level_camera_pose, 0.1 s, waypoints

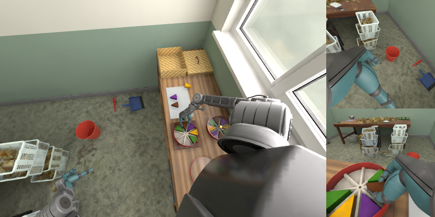R 165 846 265, 8 81 -58, -99 0 -13, 16, tips 16 24 124, 15 67 126, 7 44 66, -10 42 59. L -424 680 -33, 23 81 55, 96 -29 3, 96, tips 15 12 123, 21 -106 124, 4 -106 125, -13 -107 122. Base. Camera 910, 0 90 43, 100 0 0
R541712316508581442401500487016t500500500i500500500m500500500r500500500 L394670242523581555596471503096t500500500i500500500m500500500r500500500 B500500500

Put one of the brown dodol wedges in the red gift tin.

R541715316507581442401500487001t501508498i500494499 B500500501
